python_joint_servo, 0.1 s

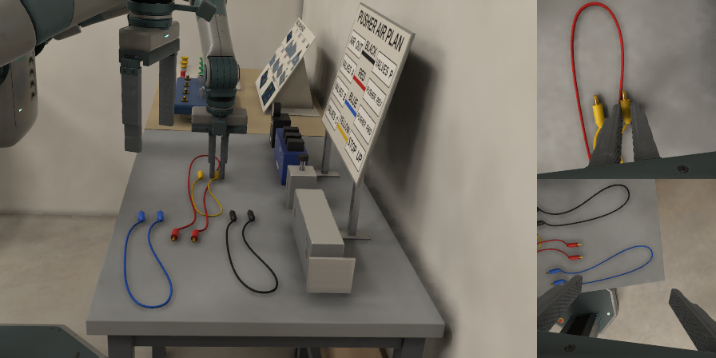R joints 136 72 -107 116 -66 107 -117, 437 -432 279, 0 0 -100, -29 -96 0, 128. L joints 112 10 -126 103 -74 63 -9, 557 44 17, 0 12 -99, 100 0 0, 13. Torso joints 650. Base. Camera 519 -1403 604, 11 92 -38, 99 -8 7
right.servo_j([2.366, 1.256, -1.866, 2.030, -1.147, 1.875, -2.041])
right.gripper.move(0.128)
left.servo_j([1.947, 0.181, -2.192, 1.791, -1.300, 1.100, -0.157])
left.gripper.move(0.013)
torso.move(0.650)
base.move(0.000, 0.000, 0.000)

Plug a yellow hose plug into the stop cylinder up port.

left.servo_j([1.964, 0.184, -2.174, 1.789, -1.284, 1.122, -0.208])
left.gripper.move(0.000)
